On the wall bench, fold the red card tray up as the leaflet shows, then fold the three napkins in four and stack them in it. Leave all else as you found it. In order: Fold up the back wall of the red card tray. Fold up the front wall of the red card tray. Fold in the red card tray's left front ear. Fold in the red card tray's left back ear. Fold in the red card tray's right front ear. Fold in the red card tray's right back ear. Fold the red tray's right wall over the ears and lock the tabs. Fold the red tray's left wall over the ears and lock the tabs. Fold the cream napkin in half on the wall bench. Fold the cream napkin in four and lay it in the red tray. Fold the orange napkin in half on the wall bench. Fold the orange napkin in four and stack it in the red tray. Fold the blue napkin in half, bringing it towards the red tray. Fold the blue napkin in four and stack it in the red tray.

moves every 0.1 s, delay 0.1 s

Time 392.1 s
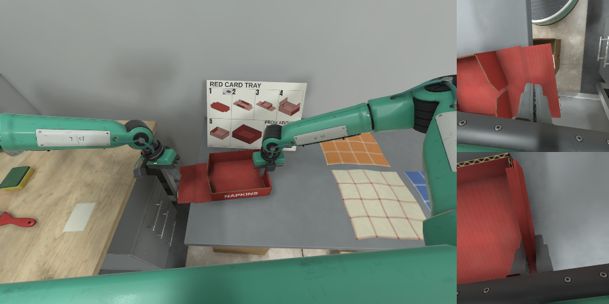C550 R540661354500600500599500513009e613556328 L453644338538592492410538519001e364551295 E496550

L489506502499488491500
R501501499 L489507502499489491500
R501502499 L489508502499490490500
R501503499 L490508502499490490500
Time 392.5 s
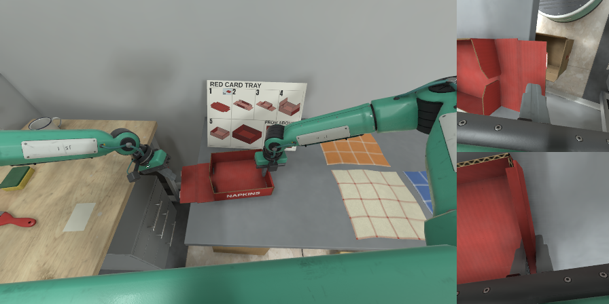C550 R541661355500600500599500513009e614556328 L449646340549587497413549505000e359556289 E496550

L490509502500490489500
L491510502501491489500
L490511502501492489500
L490510502501493490500
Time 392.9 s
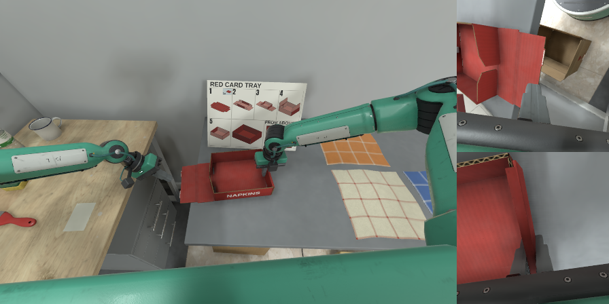C550 R541661355500600500599500513009e614556328 L445651341564577506423564493000e353565278 E496550

L494507501501496493500
hold
hold
hold
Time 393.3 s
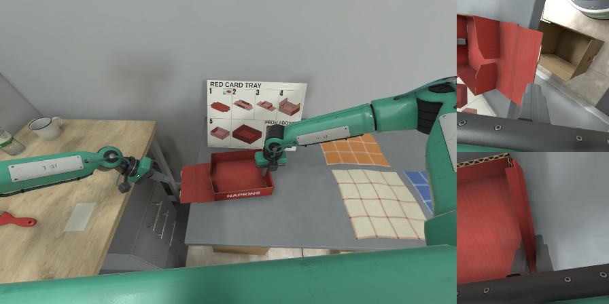C550 R541661355500600500599500513009e614556329 L443653341568573509428569491000e352569275 E496550

hold
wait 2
L502499499
hold
L501499500
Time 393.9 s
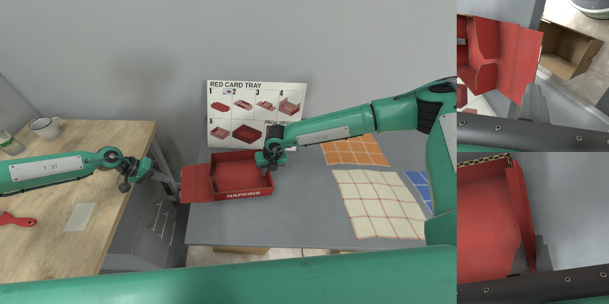C550 R541661355500600500599500513009e614556329 L443653341568573509428569491000e352568275 E496550

hold
R500503498500500500510
R500501498500500500507
R499496499500500500508
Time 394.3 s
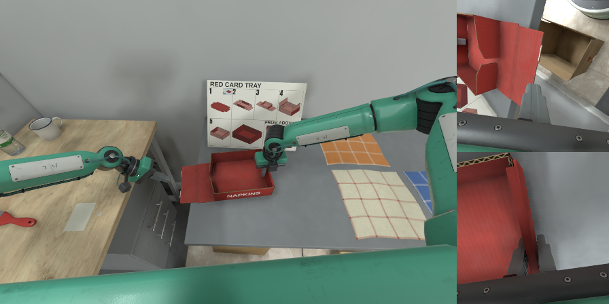C550 R541662354500600500599500513016e614556328 L443653341568573509428569491000e352568275 E496550

R500483500
R500473499
R500466499500500499500
R500467499500500496487
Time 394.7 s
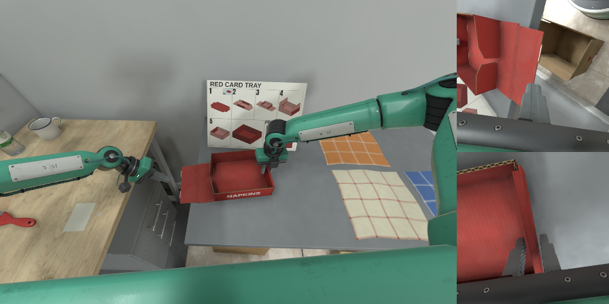C550 R540654354500600500599500513022e615553327 L443653341568573509428569491000e352568275 E496550

R501475500501500492500
R501487499502500490479e482485509
R501496499501500490500
R500499500501500492500
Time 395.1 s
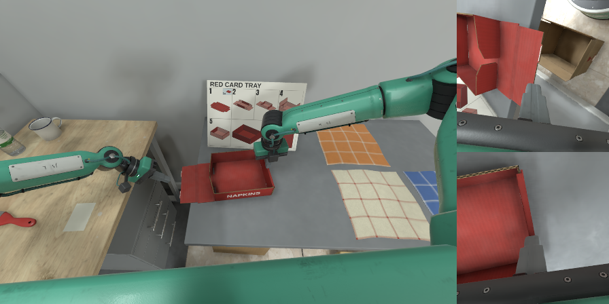C550 R541645355512599502598488513000e612546329 L443653341568573509428569491000e352569275 E496550

hold
R501500499
hold
hold
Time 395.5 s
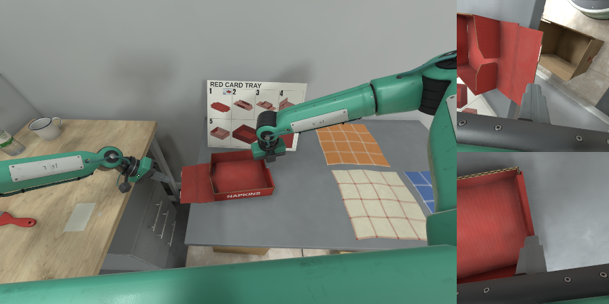C550 R541646355517599503598483513000e608545331 L443653341568573509428569491000e352569275 E496550

hold
hold
R501500498
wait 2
R501500499
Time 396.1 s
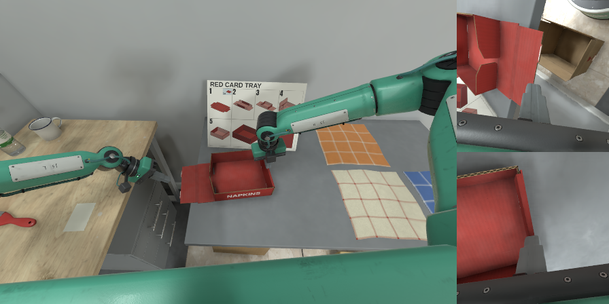C550 R541646354517599503598483513000e608545331 L443653341568573509428569491000e352569275 E496550

hold
R501499499500500499500
R501501499
R501505499
R501508499
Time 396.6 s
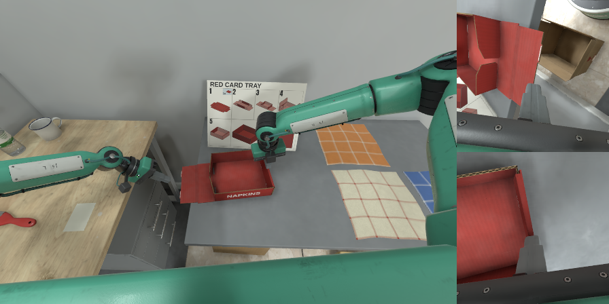C550 R541647354518598503598482513000e608546331 L443653341568573509428569491000e352569275 E496550

R501508499
R501508499
R502510499
R502511499
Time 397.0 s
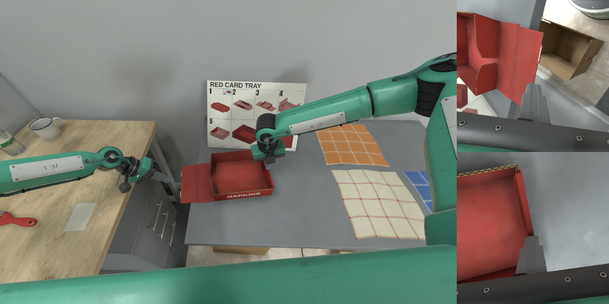C550 R541648355518598503598482513000e607546332 L443653342568573509428569491000e352569276 E496550

hold
hold
R501501499496500503516
R500494498491501506528
R500493495488502508500
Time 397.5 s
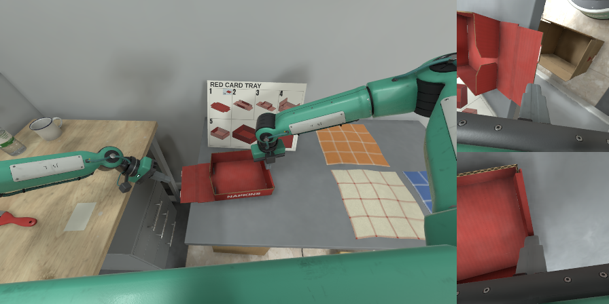C550 R541647355516599499598485513012e609547331 L443653342568573509428569491000e352569276 E496550

R501496491487501508500
R501501490488501506500
R501504491490501504500
R501506493491500503500
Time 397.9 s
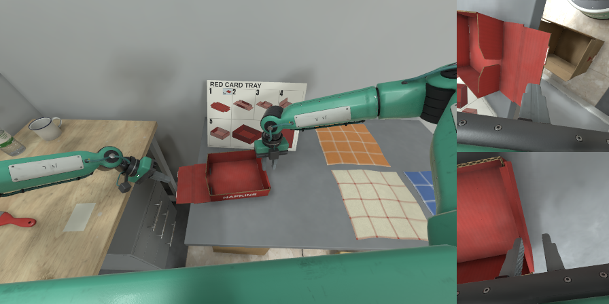C550 R541646352507598482599495513028e612550329 L443653341568573509428569491000e351568275 E496550

R502507493491500502500
R503512489488500500500
R503516486486500498500
R504521484484500497500e484518509
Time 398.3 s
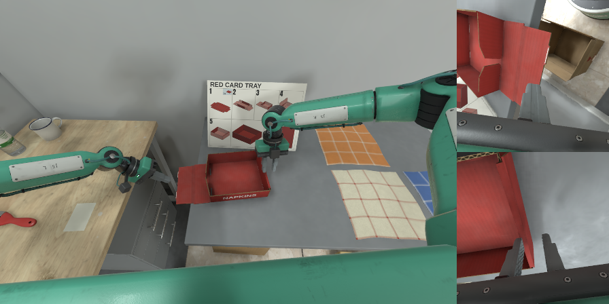C550 R541647350503594467599501513028e612555330 L443653342568573509428569491000e352569276 E496550

R505526482483500496500 Le501498503
R506531479483499495500
R501500502501500500500 L502500500
R502500501504500500500
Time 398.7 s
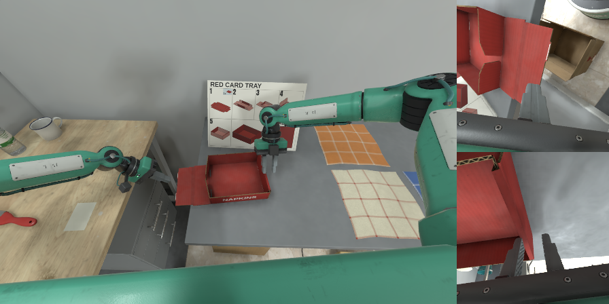C550 R541647349503587450599503512027e608557332 L443653342568573509428569491000e352568277 E496550

hold
R501501495 L500497499
hold
hold
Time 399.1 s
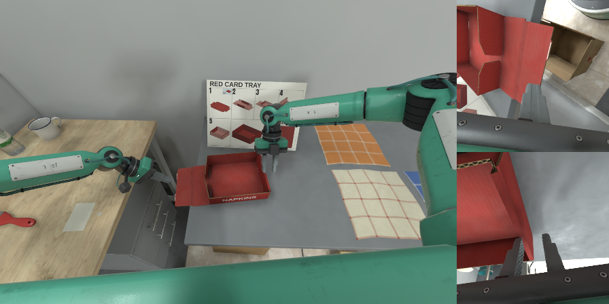C550 R541646349503588453599503512028e609556331 L443653341568573509428569491000e352568276 E496550

L501499499
R501500498
R501498498
R498496495498500499500
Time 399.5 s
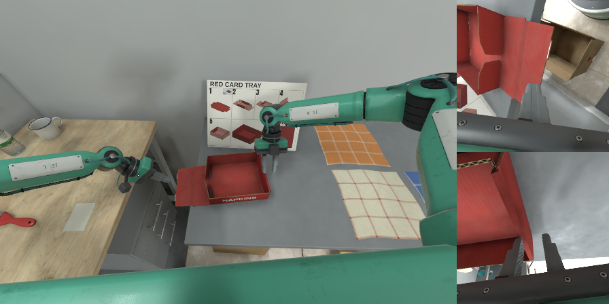C550 R541646348503588453599503512028e609556331 L443653341568573509428569491000e352568275 E496550

R493495488494499497500
R490497483490499495500
R493502484489499496500
R498504489492500498500
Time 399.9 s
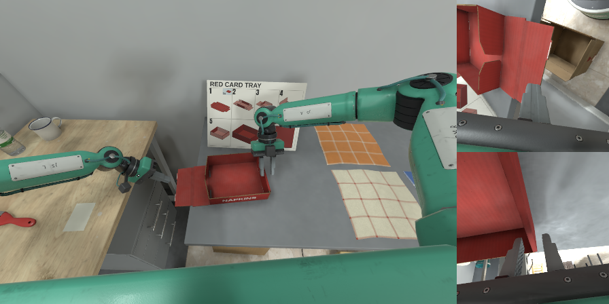C550 R538646343508582443599499513028e604558333 L443653341568573509428569491000e352568275 E496550

R502502495496500500500
hold
R501499499
hold
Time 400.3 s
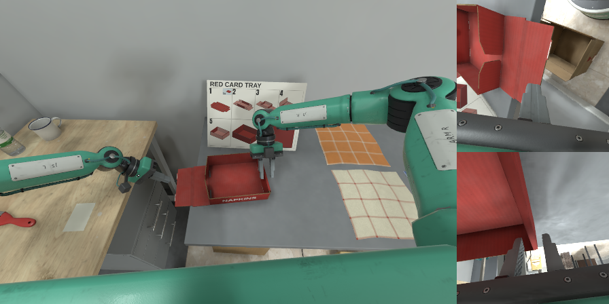C550 R538646342508580440599500513028e604559333 L443653341568573509428569491000e352568275 E496550

R500504497499500500500e495501502
R502516492495500499500
R503525487492500499500
R503528486493500499500
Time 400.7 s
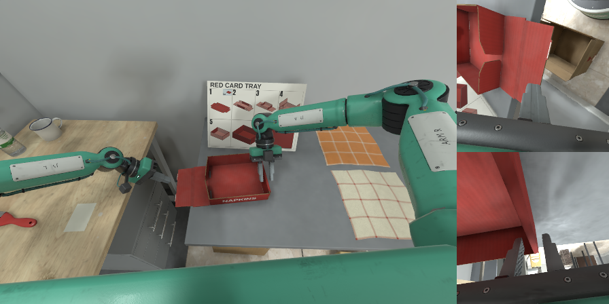C550 R538653339509575435599499513028e602564334 L443654341568573509428569491000e352568276 E496550

R502521490496500499500
R501511494
R501505496499500500472
hold
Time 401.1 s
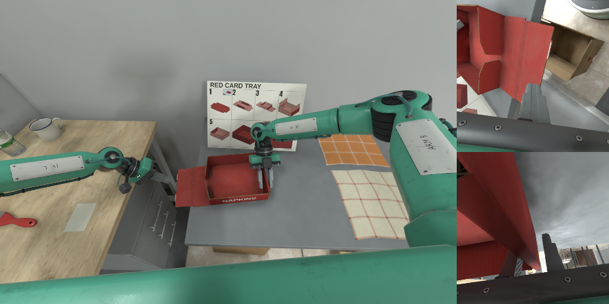C550 R538658338509574434599499513016e601568334 L443654341568573509428569491000e352568276 E496550

R502505496
R502505496
hold
hold
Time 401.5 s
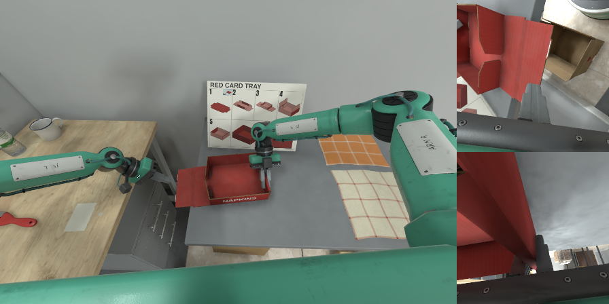C550 R538658338509575434599500513009e601568334 L443654342568573509428569491000e352568276 E496550

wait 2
R501507496
R501509496496500499500
R501511496
R502513496495500499500
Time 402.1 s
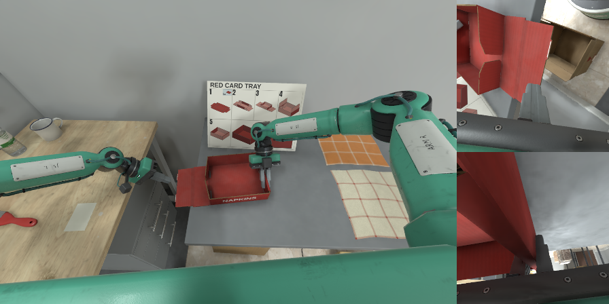C550 R538658339509575434599499513009e601568335 L443654342568573509428569491000e352568277 E496550

hold
hold
hold
hold
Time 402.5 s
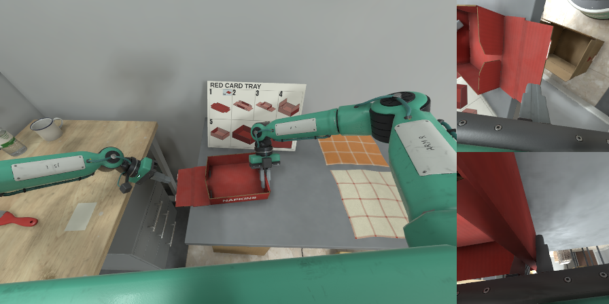C550 R538658339509574434599499513009e600568335 L443654342568573509428569491000e352568277 E496550

hold
hold
hold
hold
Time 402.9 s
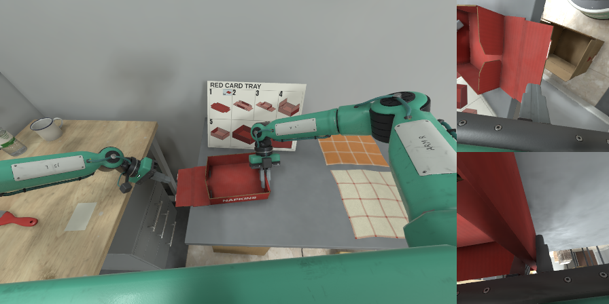C550 R538658339509575434599499513009e600568335 L443654342568573509428569491000e352568277 E496550

R502511495495500499513 L501503499
R502509495495500499521 L501506498
R502503495496500499500 L500507498
R501495496497500499520 L500506498
R499495498502500500500e500493501 L500506496
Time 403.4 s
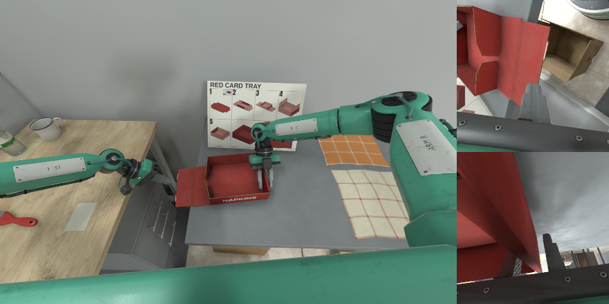C550 R538658338509575435599499513040e601567334 L443656341568573509428569491000e352570276 E496550

R497499501509499501509 L501506494
R494502504514499501500 L501506494
R493503507516500501509 L500506495
R492504508517500501500 L501507497
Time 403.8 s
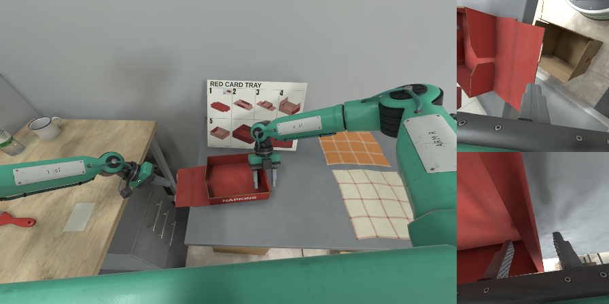C550 R536658339509584447599498513067e603562334 L443658339568573509428569491000e352570275 E496550

R493505509517499501508 L501507499
R492505508518499501500 L502508500
R492504508518500501509e496488502 L501508500
R492503508518500501500 L501507499
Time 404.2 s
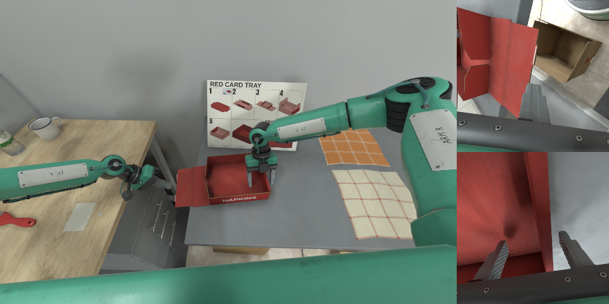C550 R533660342508594467599496513076e603559334 L443662339568573509428569491000e352572275 E496550

R492504508517499501500 L501507499
R493506507517499501500 L502507499
R494508506516499501500e497504502 L502507499
R496509503510499501500e501513500 L502507499e503510501
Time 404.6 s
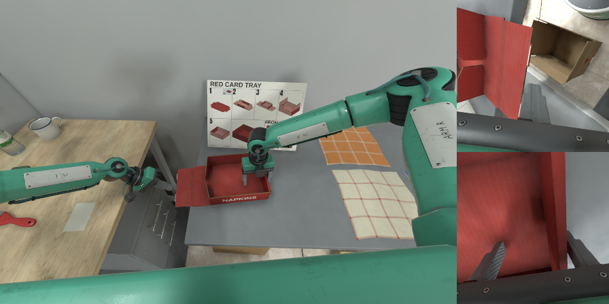C550 R530662346507599491599494513085e601555335 L443665339568573509428569491000e353574276 E496550

R499509500e503516499 L501507499e502511499
R501509499e500512500 L501505499e502509500
Re497508501
hold
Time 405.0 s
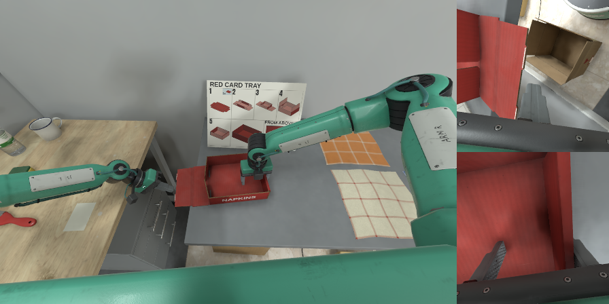C550 R528663348504600501599496513084e602559334 L444668339568573509428568491000e354577277 E496550

hold
hold
hold
L500499501
hold
